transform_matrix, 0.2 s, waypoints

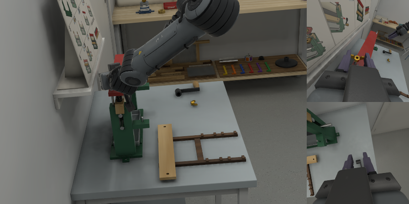R 193 -281 956, 47 0 -88, 0 -100 0, 32. L 373 185 1061, 30 -90 -32, -95 -32 0, 42. Base. Camera 195 1562 1648, 3 -89 -45, -100 1 -9
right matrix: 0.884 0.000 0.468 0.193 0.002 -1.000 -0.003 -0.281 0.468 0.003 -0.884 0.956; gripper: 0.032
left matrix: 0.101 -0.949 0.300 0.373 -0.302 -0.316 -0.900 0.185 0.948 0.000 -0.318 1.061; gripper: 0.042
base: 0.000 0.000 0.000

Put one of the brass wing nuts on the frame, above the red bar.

left matrix: 0.101 -0.949 0.299 0.375 -0.301 -0.316 -0.900 0.185 0.948 0.000 -0.318 1.053; gripper: 0.032
